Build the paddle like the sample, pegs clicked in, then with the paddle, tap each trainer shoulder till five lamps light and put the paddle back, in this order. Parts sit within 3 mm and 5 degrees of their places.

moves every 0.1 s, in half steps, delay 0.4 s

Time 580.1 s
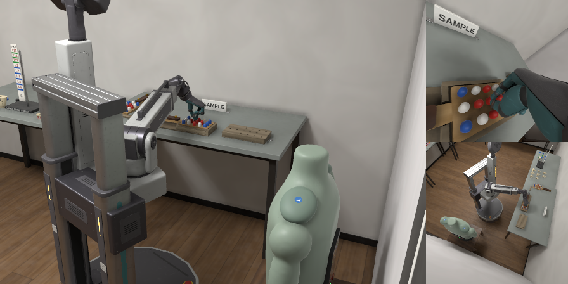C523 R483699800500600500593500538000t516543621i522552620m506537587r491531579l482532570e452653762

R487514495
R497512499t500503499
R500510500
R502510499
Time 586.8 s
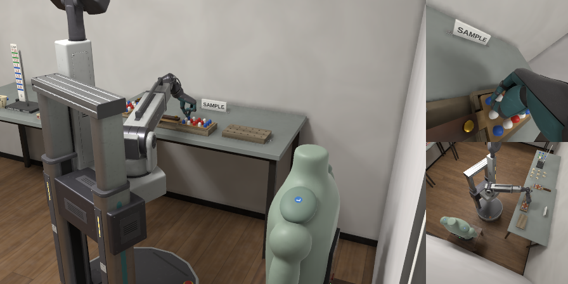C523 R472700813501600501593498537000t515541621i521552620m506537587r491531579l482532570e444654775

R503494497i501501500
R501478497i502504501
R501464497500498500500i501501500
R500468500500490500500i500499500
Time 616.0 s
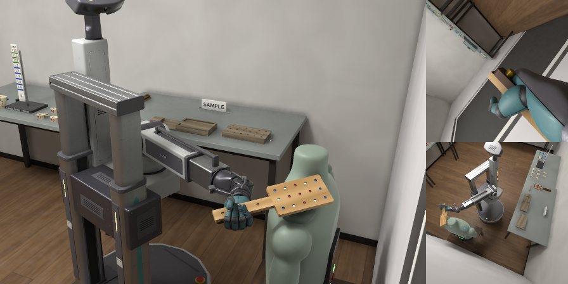C523 R517653497495426433491567426000t520543615i517532572m505528575r495529571l484532592e511666569

R544638586488482548500i501500500
R540614560i498501498l501499498
R483448480504506482500
R456354438511516453500t499501500i498501498
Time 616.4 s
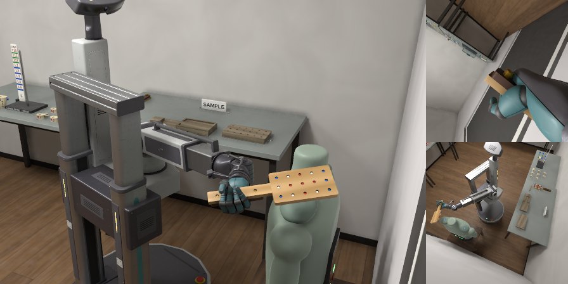C523 R510634493477432430500572430000t520542615i521530576m505528575r495529566l484532592e511651565

R468396459507510468500t498503499l501498498
Ri499500498l502498497
hold
Rt501502499i500499498
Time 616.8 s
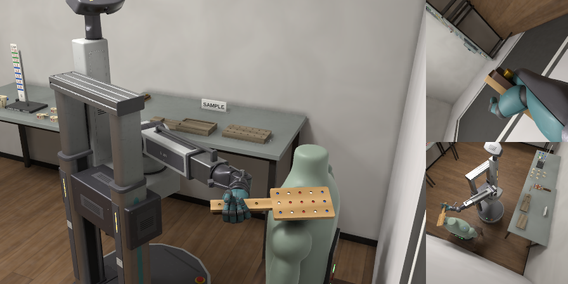C523 R512640497483429431496570429000t519543615i520531576m506528575r495529567l484532591e510663573

Rl500499499
hold
R499494508504500495500
R497492517511498495500
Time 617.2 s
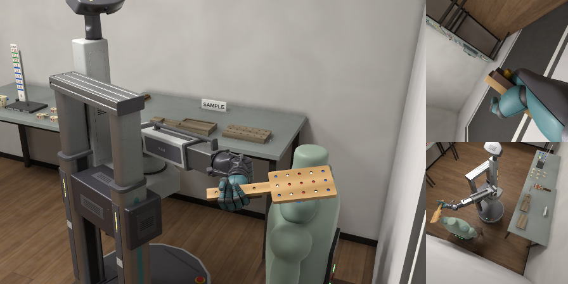C523 R510633494476432431499571430000t518544615i519532574m505528574r495529566l485530588e511650567

R497490524515496497500
R499490526515496497500
R518550543510490515500
R552648576504480547500
R539616555i500500501
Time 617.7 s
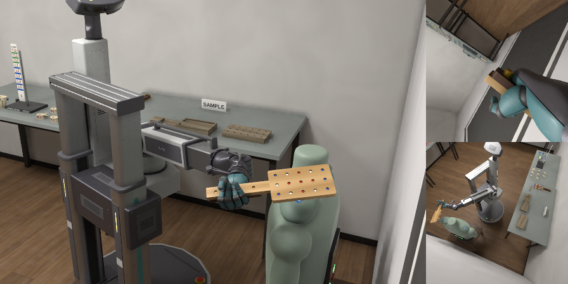C523 R509633495476434429500573432000t519544615i519532574m505528574r495529566l484530588e510649569

R483444480503506480500
R457352442505516455500t500501500
R468390469502510469500
R507516524500494507500t500502499i500500498
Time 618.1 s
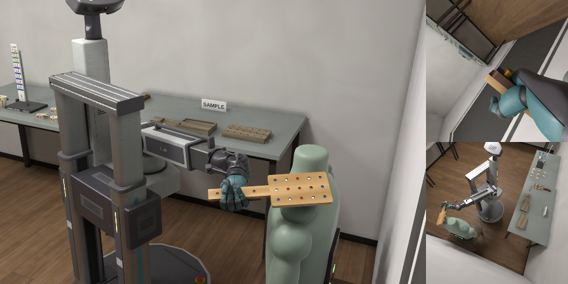C523 R514646504492437423493577437000t519544615i519531573m505528574r495529565l484530588e509658579

R549646573498478548500i500500499l501499499
R538618557
R483444483502506482500
R457350442502518454500t500499500i500499500
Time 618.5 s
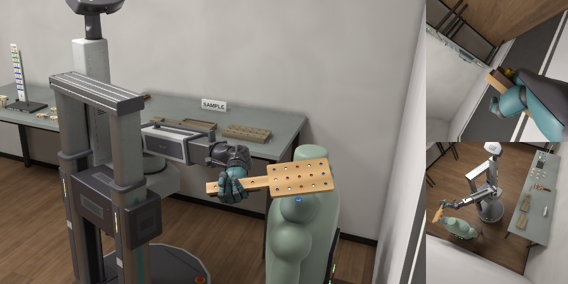C523 R509632499477440423501579438000t519544615i519532574m505528575r495529566l484530588e509644574

R468390466501510470500t500501500
R508518521501494509500
R550648570500478549500t500503499
R539618555
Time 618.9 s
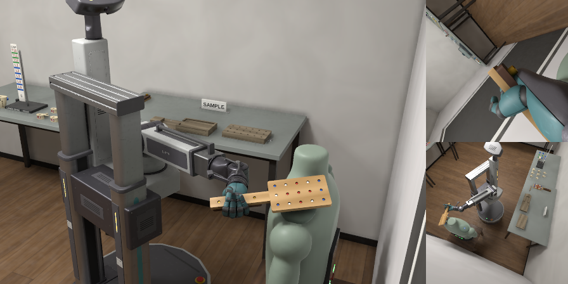C523 R514644505488437423494578438000t519545614i519532574m506528575r495528566l484530589e509656580

R482444481499506481500i500500499
R457350440502516454500
R467394460501510470500l501498498
Rt500503499
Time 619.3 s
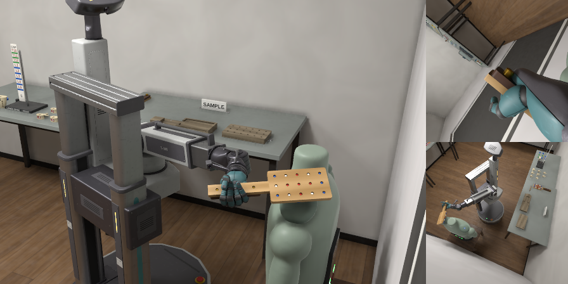C523 R514644507491437423493578438000t519544614i519531574m505528575r495529565l485529588e509657581

hold
hold
hold
R509490523502500489500
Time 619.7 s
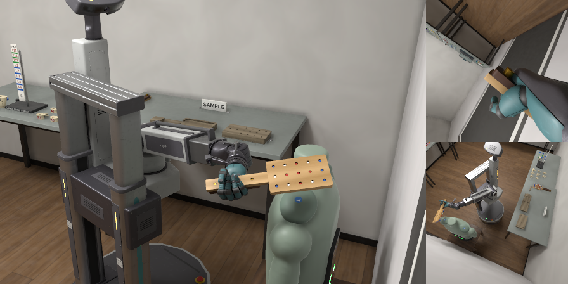C523 R509631501477440424501578438000t519545614i519532573m505528575r495529566l485529588e509644575

R518484549504502478500
R528480578506504464500
R533478599508506455500
R539482617510508449500
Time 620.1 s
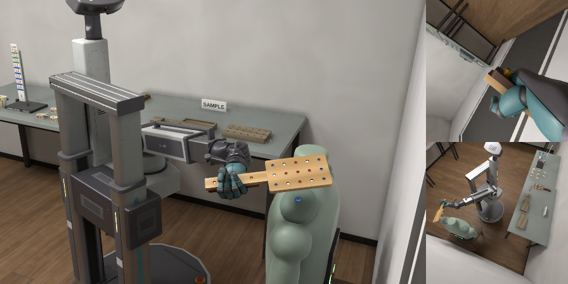C523 R509631501477439424501578438000t519545614i519532573m505528574r495529566l485529588e509644575

R543490629513508446500
R548502633517506444500
R549512632517506444500
R550520629516508447500
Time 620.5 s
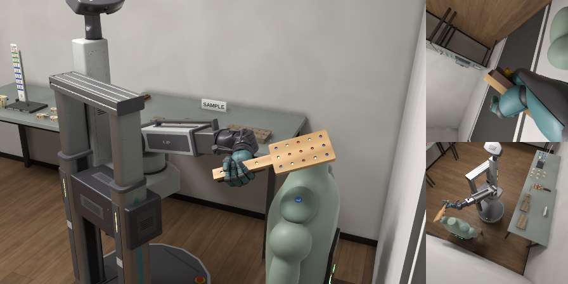C523 R514628515464448423515579440000t519545614i519532573m505528574r495529566l485529588e514638587

R552526625516508447500
R557532622517508448500
R559540618516510450500
R562544615514510451500i500499500
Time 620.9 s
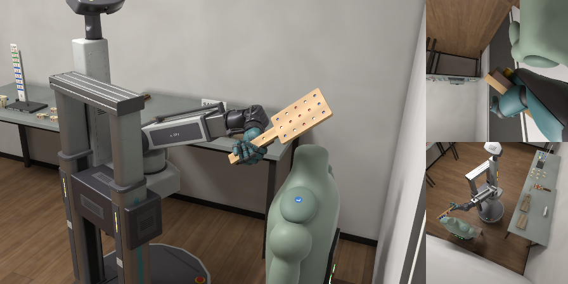C523 R522630541446472420541574447000t519545614i519532573m505528574r495529566l485529588e521630608

R564546611512512452500
R568550609512512455500
R568554606510514456500
R570556605509516454500
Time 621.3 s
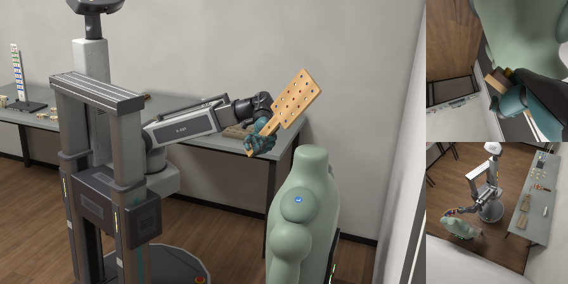C523 R533638566438501422562562452000t519546614i519532573m505528574r495529566l485529588e528627627

R569556603508516455500
R569560603506516457500
R567562602506518457500
R568564599506518457500
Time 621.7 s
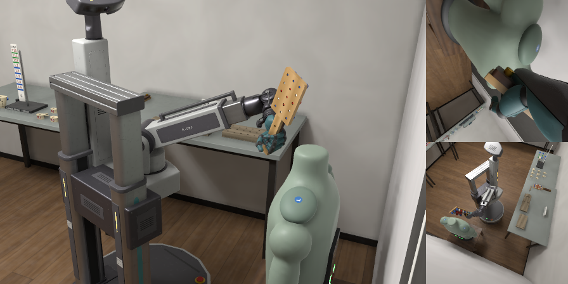C523 R546649589436526428574544450000t519546614i519531574m505528574r495529566l485529588e536630642

R568566599506518457500
R567568597506518457500
R567570595506520457500l501499499
R566574593506520457500i499500500l502498497
